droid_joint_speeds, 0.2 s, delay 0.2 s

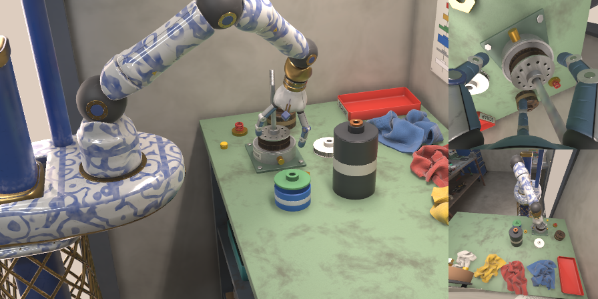R joints 13 50 36 93 -14 51 -103, 519 162 94, -16 24 -96, -56 78 29, 118, tips 0 -67 146, 58 33 147, -58 33 147. Torso joints 587. Base. Camera 115 -1351 926, 14 86 -49, 98 -19 -7

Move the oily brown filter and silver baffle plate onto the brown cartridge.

[-0.05, 0.16, -0.07, -0.03, -0.06, -0.14, 0.00, 0.19, 0.000, 0.018, 0.001, -0.009, -0.007, 0.001, 0.012, -0.005, 0.000, 0.000, 0.000, 0.000, 0.00]
